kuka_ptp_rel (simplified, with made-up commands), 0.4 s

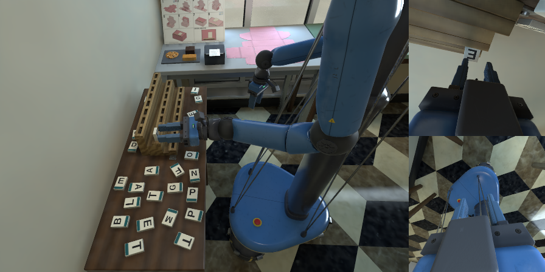R joints -6 -40 114 0 -70 35, 186 -205 804, 7 1 -100, -48 -87 -4, 44. L joints -24 -19 89 -112 -44 -56, 478 197 954, 96 28 0, -28 96 -7, 37. Torso joints 787. Base. Camera 193 660 1489, 19 -65 -73, -97 -23 -5

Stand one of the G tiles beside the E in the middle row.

R: PTP_REL {A1 0.09, A2 0.00, A3 0.00, A4 0.02, A5 -0.01, A6 -0.09}
L: PTP_REL {A1 5.39, A2 2.72, A3 6.65, A4 23.04, A5 -16.09, A6 5.67}
L: GRIP(43.7)
